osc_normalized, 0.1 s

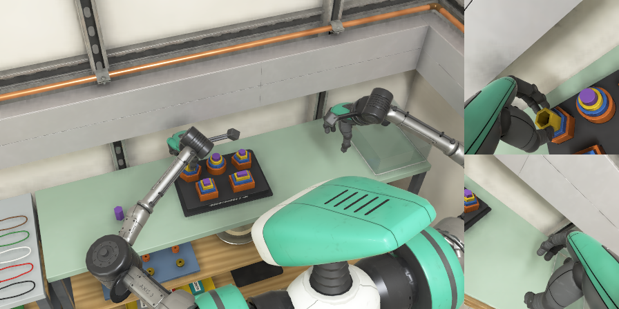R 522 -261 991, 0 -1 -100, 100 -2 0, 60, tips 15 9 124, 24 85 125, 6 85 125, -10 40 66, -21 39 60. L 665 102 900, 8 3 -100, -100 -1 -8, 26, tips 15 -26 124, 24 -66 125, 6 -68 125, -10 -42 56, -22 -42 51. Base. Camera -303 346 1975, 64 -24 -73, -36 -93 0

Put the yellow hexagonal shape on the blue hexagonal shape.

[0.000, 0.000, 0.000, 0.000, 0.000, 0.000, -0.25, 0.000, 0.000, 0.000, 0.000, 0.000, 0.000, 0.000, 0.000, 0.000, 0.000, 0.000, 0.000, 0.000, 0.000, 0.000, 0.000, 0.003, -0.022, 0.000, 0.000, 0.000, 0.76, 0.000, 0.000, 0.000, 0.000, 0.000, 0.000, 0.000, 0.000, 0.000, 0.000, 0.000, 0.000, 0.000, 0.000, 0.000, 0.000, 0.000, 0.000]
